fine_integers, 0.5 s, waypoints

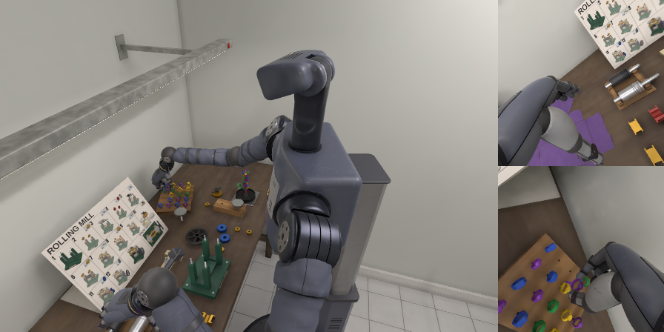R 586 -517 99, -24 -30 -93, 96 9 -27, 9, tips 16 29 125, 15 62 126, 7 44 67, -10 41 60, -21 39 55. L 455 240 289, 0 0 -100, -95 30 0, 96, tips 15 12 123, 21 -106 124, 4 -106 125, -13 -107 122, -28 -104 102. Base. Camera 190 622 981, -1 -84 -55, -100 0 1
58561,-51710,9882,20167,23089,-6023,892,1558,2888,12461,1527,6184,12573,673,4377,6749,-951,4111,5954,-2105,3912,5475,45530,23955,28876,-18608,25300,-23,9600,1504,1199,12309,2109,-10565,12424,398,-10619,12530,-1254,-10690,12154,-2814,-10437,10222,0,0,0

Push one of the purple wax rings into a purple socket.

49835,-56280,11642,21921,23543,-5347,0,1532,3568,12342,1588,5580,12419,664,4368,6723,-960,4131,5920,-2098,4016,5391,45546,23916,28863,-18676,25286,-114,9600,1504,1199,12309,2109,-10565,12424,398,-10619,12530,-1254,-10690,12154,-2814,-10437,10222,-7,0,-3
